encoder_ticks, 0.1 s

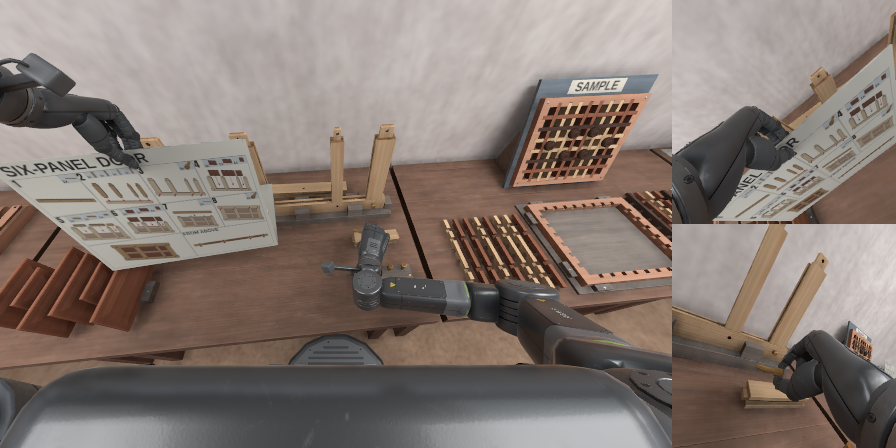R joints 34 29 -88 107 -40 -91 109, 438 -91 89, 64 -3 -76, 73 -28 62, 3, tips 15 34 124, 16 59 125, 7 45 63, -10 43 56, -22 42 51. L joints 80 83 -52 121 80 -85 37, 394 371 411, 0 0 -100, -100 -2 0, 0, tips 16 -40 125, 23 -54 125, 6 -51 125, -13 -49 121, -28 -51 109. Torso joints 394. Base. Head 0 55. Camera 63 1 677, 57 0 -82, 0 -100 0
2438,2375,1049,3265,1588,1016,3284,3,15,34,124,16,59,125,7,45,63,-10,43,56,-22,42,51,2953,2992,1455,3420,2963,1081,2471,0,16,-40,125,23,-54,125,6,-51,125,-13,-49,121,-28,-51,109,394,0,0,2048,2047,2673

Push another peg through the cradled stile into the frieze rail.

2420,2339,1098,3244,1618,989,3341,0,17,43,121,17,50,122,7,45,63,-10,43,56,-22,42,51,2955,2991,1456,3420,2963,1079,2471,0,16,-65,113,20,-41,119,5,-41,119,-12,-46,119,-27,-51,109,394,0,0,2048,2047,2672
